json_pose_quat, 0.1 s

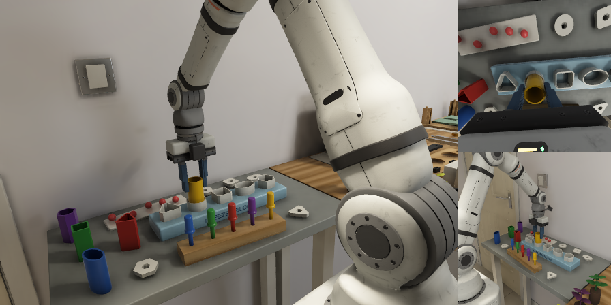R 548 17 100, 0 1 -100, -8 -100 -1, 39. Base. Camera -94 346 409, 78 -54 -31, -58 -81 -6
{"arm": {"position": [0.548, 0.017, 0.100], "rotation": [0.003, -0.999, 0.040, -0.001], "gripper": 0.039}, "base": [0.000, 0.000, 0.000]}

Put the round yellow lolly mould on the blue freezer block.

{"arm": {"position": [0.548, 0.017, 0.095], "rotation": [0.003, -0.999, 0.040, -0.002], "gripper": 0.033}}
